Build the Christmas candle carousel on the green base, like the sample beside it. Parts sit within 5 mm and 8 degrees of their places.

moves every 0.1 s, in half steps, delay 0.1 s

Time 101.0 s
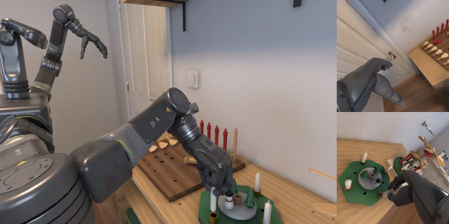C515 R523579348499600500588501452005t515535624i524555625m506555625r490542556l478542551e461541292 L405497506500600500414500448096t515512623i521394624m504394625r487393622l472396602e340508521

R500518500
R500520500
R500522502t500511497m500496499r500501500
R500522502
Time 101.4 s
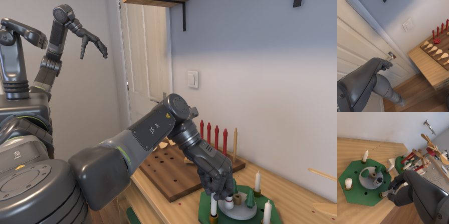C515 R523582347500600501588501453005t515535624i524555625m506555625r490542556l478542551e460542291 L405497506500600500414500448096t515512623i521394624m504394625r487393622l472396602e340508521

R500522502
R500520500
R500512500
hold
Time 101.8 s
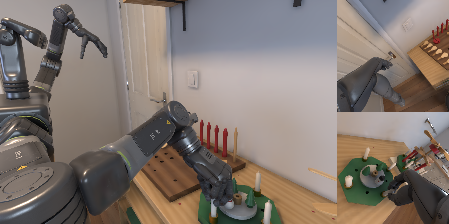C515 R523587348500600501588500453005t514535624i524555625m506555625r490543556l478542551e460543291 L405497506500600500414500448096t515512623i521394624m504394625r487393622l472396602e340508521

hold
R500500502t501509497i499495498m500496498
R500498502t500503499i500498499m500499499
Rt500499500i500501500m500501500
Rt500499500m500501500
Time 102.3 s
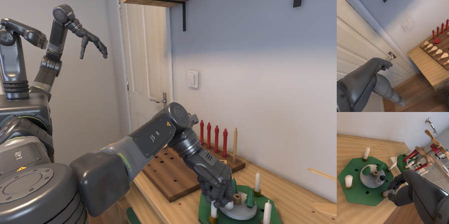C515 R523587348500600501588501453007t514534624i524556625m506556625r490543556l478542551e460543291 L405497506500600500414500448096t515512623i521394624m504394625r487393622l472396602e340508521

Rt500498500i499502500m500502500
Rt500498500i500502500m500503500
Rt500495500i500506500m500507500r500500501l500500501
R500496500t501490500i500512500m500512500r500500503l500498504
R500486500t501487500i500515500m500515500r500499503l500499503
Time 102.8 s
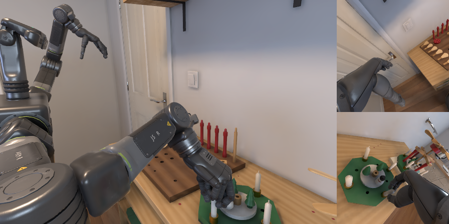C515 R523587348500600501588501453016t514530624i524561625m506561625r490543557l478542551e460543291 L405497506500600500414500448096t515512623i521394624m504394625r487393622l472396602e340508521

R500472500t501492500r500498506l500499504
R500452502m500505500r500499504
R499438506t500499500r500500504l501498504
R502436526500498500500r500500502
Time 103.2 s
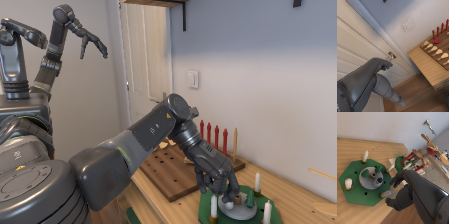C515 R523578348500600502588501453039t515520624i524574625m506574625r490541563l478540556e461541292 L405497506500600500414500448096t515512623i521394624m504394625r487393622l472396602e340508521

R504442550500496500500r500500502l501499503
R507452583500492500500r500500502
R511464603500488500500r500500502
R512474615500486500500r500499501e548438578
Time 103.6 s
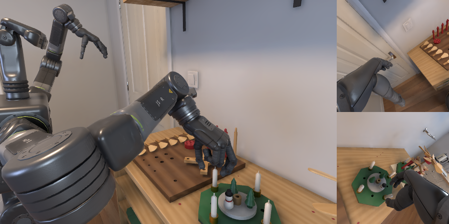C515 R525569360500600502590501456040t515520624i524574625m506574625r490541565l479539559e466534298 L405497506500600500414500448096t515512623i521394624m504394625r487393622l472396602e340507521

R512482615500484500500e541442582
R512484615500482500500
R512488615500482500500
R512492617500480500500
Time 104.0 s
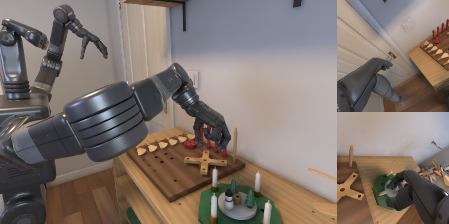C515 R528565387499600501595501468040t515520624i524574625m506574625r490540566l479539559e478521320 L405497506500600500414500448096t515512623i521394624m504394625r487393622l472396602e340508520

R512496617500480500500
R513496613500480498500e522480592
R511496613500480498500e516482592
R508498615502480498500e512486593
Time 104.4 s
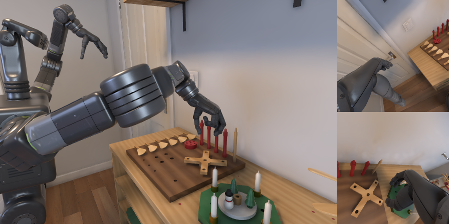C515 R531565408499600500598501481040t515520624i524574625m506574625r490540566l479539559e482518334 L405497506500600500414500448096t515512623i521394624m504394625r487393622l472396602e340508520

R508498615502480500500
R508500615500480500500
R508500615500482498500
R507502613500486498500
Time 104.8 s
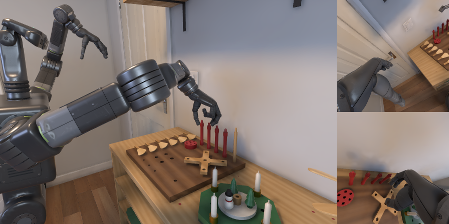C515 R533565435499600500600501496040t515520624i524574625m506574625r490540566l479539559e485517360 L405497507500600500414500448096t515512623i521394624m504394625r487393622l472396602e340508521

R505502613502488498500
R503504603502492498500e481514605
R501506588502496498500
R499506560500498498500
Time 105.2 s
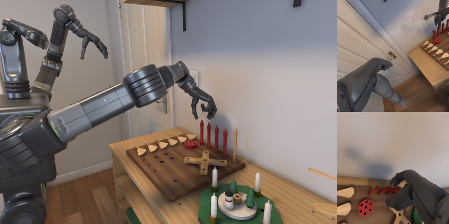C515 R534566455499600500600501502040t515520624i524574625m506574625r490540566l479539559e483520377 L405497507500600500414500448096t515512623i521394624m504394625r487393622l472396602e340508521

R499508536
R501504512
hold
hold
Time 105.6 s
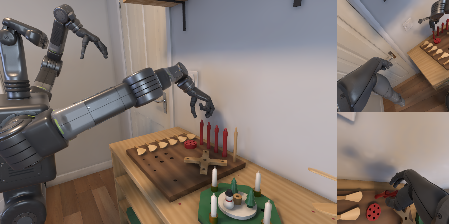C515 R534568463500600500600500503040t515520624i524574625m506574625r490540566l479539559e480522388 L405497507500600500414500448096t515512623i521394624m504394625r487393622l472396602e340507520

hold
hold
hold
R500496496
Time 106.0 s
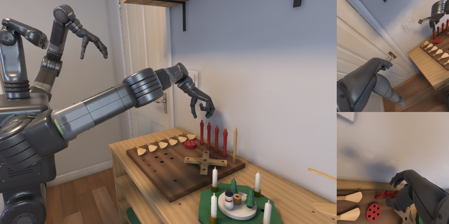C515 R534568463500600500600500503040t515520624i524574625m506574625r490540566l479539559e480522388 L405497507500600500414500448096t515512623i521394624m504394625r487393622l472396602e340507521

R501496494
hold
hold
hold
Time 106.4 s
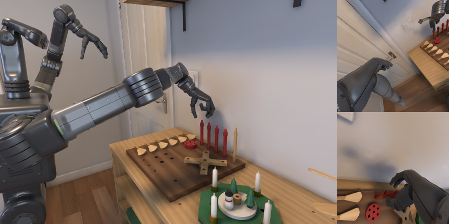C515 R534568462500600500600500503040t515520624i524574625m506574625r490540566l479539559e480522387 L405497507500600500414500448096t515512623i521394624m504394625r487393622l472396602e340507521

R500506496t500503500i500497500m500497500
R500516496t500505500i500495500m500495500
R500532496i500495500m500495500
R502542496t500504500i500495500m500495500
R500538496t500504500i500495500m500495500
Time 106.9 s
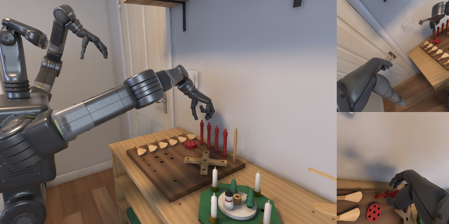C515 R534571462500600500600500503031t515524624i524570625m506570625r490540566l479539559e481524387 L405497507500600500414500448096t515512623i521394624m504394625r487393622l472396602e340507521

R500524496t500504500i500495500m500495500
R498510496t500504500i500495500m500495500
Rt500504500i500495500m500495500
Rt500504500i500494500m500495500
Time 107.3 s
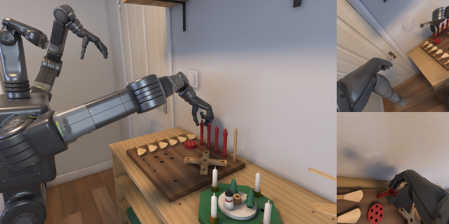C515 R535577462500600500600500503021t515528624i524564626m506564625r490540566l479539559e482527386 L405497507500600500414500448096t515512623i521394624m504394625r487393622l472396602e340507521

Rt500504500i500494500m500495500
R500498498t500505500i500494500m500495500
Rt500500499i499499500m500497500
Rt501505499i499498499m500498499
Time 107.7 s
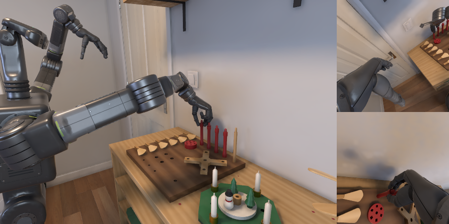C515 R535577462500600500600500503012t515531625i525557626m506558626r490540566l479539559e482527386 L405497507500600500414500448096t515512623i521394624m504394625r487393622l472396602e340507521

Rt501510497i499496498m500497498r500500498l500501498
R498496498t501514496i499494498m500496497r500500497l501500497
R498488498t501512496m500495497l501500497
R498474496t501512497i498493498m500494498r500500497l501500498
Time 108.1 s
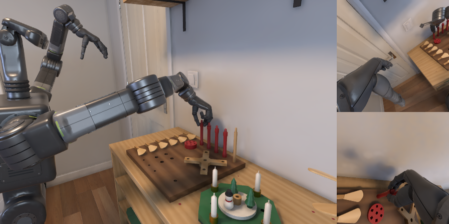C515 R535577462500600500600500503011t515532624i524557626m506558625r490540564l479539558e482527386 L405497507500600500414500448096t515512623i521394624m504394625r487393622l472396602e340507521

R498458496m499494498r500500497l500500498e492480501
R499444492l500500498e490472499
R492442471r500500497l500500498e498466474
R489444445e509464445
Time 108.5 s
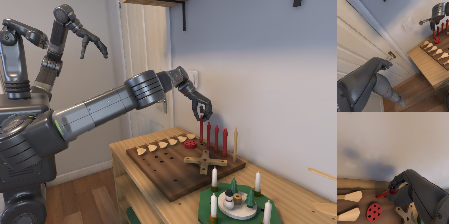C515 R534570462500600500600500503010t515532624i524557626m506558626r491540561l479539555e480523386 L405498507500600500414500448096t515512623i521394624m504394625r487393622l472396602e340508520

R489456415r500501497l500501498e515466413
R495462395e515470393
R502474384e514480387
R510480382r499501499l500501499e509490392
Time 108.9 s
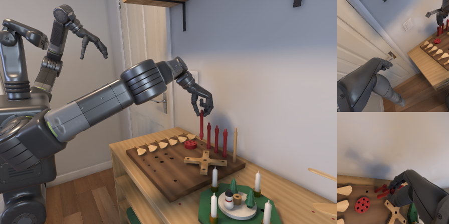C515 R532561447500600500600500503010t515533624i524557626m506557625r491541558l479540552e483516370 L405497507500600500414500448096t515512623i521394624m504394625r487393622l472396602e340508520

R516488385e505502396
R520490385e499506398
R524492386r500501499l500501499e494510401
R528496386e490516405
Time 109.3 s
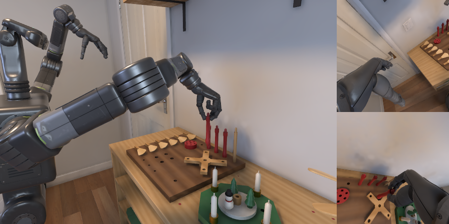C515 R535558423500600500600500503010t515533624i524557626m506557625r490542557l478541552e484515347 L405497507500600500414500448096t515512623i521394624m504394625r487393622l472396602e340508521

R530498384e487520411
R532500386e485526416
R533502388e482526424
R537504389e482530430
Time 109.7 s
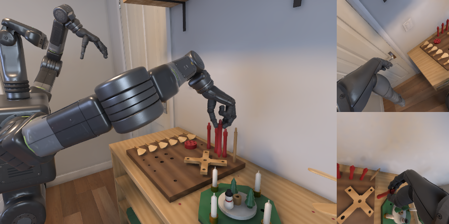C515 R542558397500600500600500503010t515533624i524557626m506557625r490542556l478542551e480521324 L405497506500600500414500448096t515512623i521394624m504394625r487393622l472396602e340508521

R537506391e479528436
R539508393e479528442
R539514391e478532446
R539518397e482528456
